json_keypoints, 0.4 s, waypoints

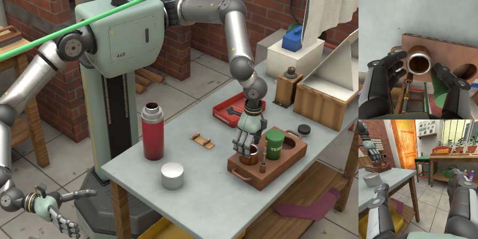R 613 -464 101, 73 68 1, 68 -73 -1, 126, tips 0 -76 145, 23 75 146, 0 74 147, -23 75 146. L 678 129 112, 2 -1 -100, -26 96 -2, 67, tips 0 45 145, 23 -32 147, 0 -40 146, -23 -34 147. Base. Camera 1588 -788 1171, -66 45 -60, 57 82 0
{"right": {"points": [524.9, -546.2, 99.5, 562.6, -410.9, 101.6, 662.4, -517.6, 100.1], "thumb": [0.0, -75.6, 144.7], "index": [23.0, 74.7, 146.3], "middle": [0.0, 73.7, 146.9], "ring": [-23.0, 74.6, 146.3]}, "left": {"points": [675.7, 130.3, 231.9, 666.6, 171.1, 111.3, 689.4, 87.0, 112.6], "thumb": [0.0, 44.7, 144.7], "index": [23.0, -32.0, 146.6], "middle": [0.0, -40.2, 146.3], "ring": [-23.0, -34.0, 146.7]}, "base": [0.0, 0.0, 0.000]}

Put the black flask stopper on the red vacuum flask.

{"right": {"points": [524.9, -546.3, 99.4, 562.6, -411.0, 101.5, 662.4, -517.7, 100.0], "thumb": [0.0, -75.9, 145.4], "index": [23.0, 74.3, 146.5], "middle": [0.0, 73.2, 147.0], "ring": [-23.0, 74.2, 146.5]}, "left": {"points": [675.9, 129.6, 257.6, 665.1, 176.2, 137.0, 691.0, 80.6, 138.4], "thumb": [0.0, 49.0, 144.7], "index": [23.0, -46.7, 146.6], "middle": [0.0, -46.9, 146.3], "ring": [-23.0, -46.7, 146.6]}, "base": [0.0, -0.1, -0.001]}
